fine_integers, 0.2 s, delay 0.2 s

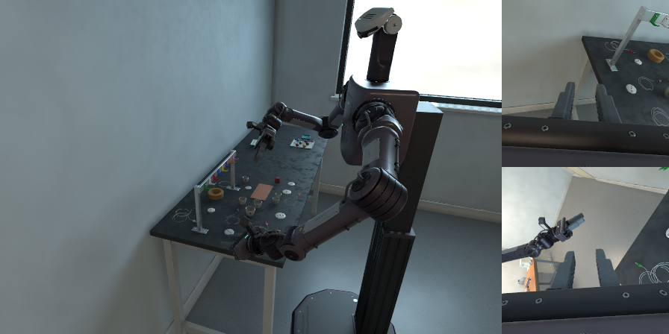R 455 -43 334, 17 89 -42, 43 -44 -79, 28. L 498 310 184, 77 -48 -43, -45 -88 17, 28. Base. Camera 291 1145 885, 14 -88 -44, -99 -16 1
45465,-4328,33432,-19983,-3474,-4559,2770,49807,31019,18390,23305,-4286,13898,2802,0,0,0

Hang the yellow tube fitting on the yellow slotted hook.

45355,-4111,28242,-21691,1090,-657,2770,49424,23422,13582,24893,-2667,12702,2802,-15,21,2
